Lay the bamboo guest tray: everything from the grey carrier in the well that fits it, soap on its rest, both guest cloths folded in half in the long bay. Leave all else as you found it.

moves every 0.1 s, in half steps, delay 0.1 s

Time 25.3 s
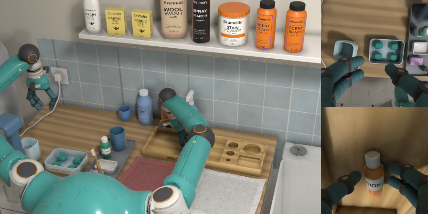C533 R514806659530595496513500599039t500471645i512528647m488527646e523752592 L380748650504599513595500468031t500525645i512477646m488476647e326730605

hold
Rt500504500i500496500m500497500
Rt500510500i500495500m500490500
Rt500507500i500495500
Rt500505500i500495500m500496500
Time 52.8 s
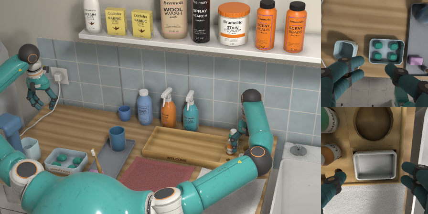C533 R570793629500600500595500468085t500448646i512550647m488549647e564749556 L380748650504599513595500468031t500525645i512477646m488476647e326730605

R409462501
R396482503498498501500
R392496503
R389502502
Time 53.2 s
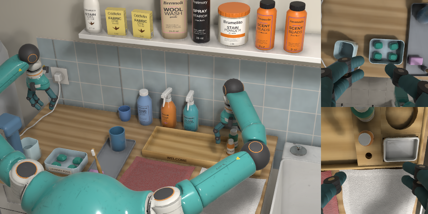C533 R552784629501600500595499468086t500448646i512551647m488550647e562745558 L380748650504599513595500468031t500525645i512477646m488476647e326730605

R388504500501498502500
R388504500e478498531
R389504502e471496537
R389506502e465496542
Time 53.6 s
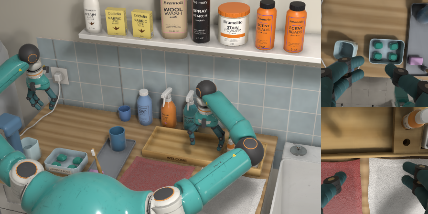C533 R528785630500600500595500469086t500448646i512551647m488550647e558746564 L380748650504599513595500468031t500525645i512477646m488476647e326730605

R389504502
R388506500
R389504502500498500500
R389506502
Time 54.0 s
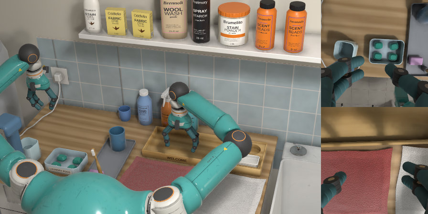C533 R503786630500600500595500469086t500448646i512551647m488550647e549745574 L380748650504599513595500468031t500525645i512477646m488476647e326730605

R389504502
R390504499
R390504499501498502500
R388506500
